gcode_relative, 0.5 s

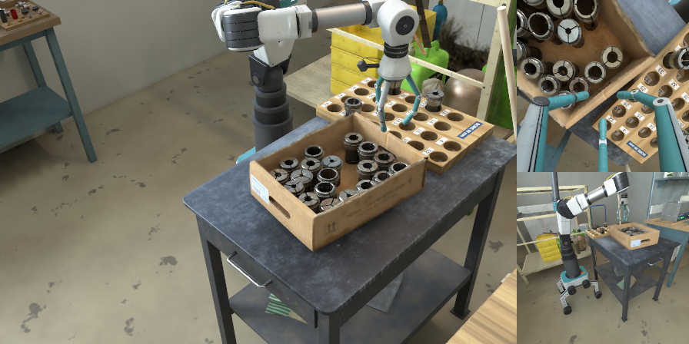R 632 -140 939, 0 1 -100, -18 98 1, 63, tips 0 -38 200, 32 19 199, -33 19 199. Base. Camera 1325 -1201 1771, -60 50 -62, 68 73 -8

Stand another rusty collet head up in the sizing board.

G91 G1 X15.1 Y-95.7 Z-19.2 A-0.2 B0.0 C-0.9 S62.9
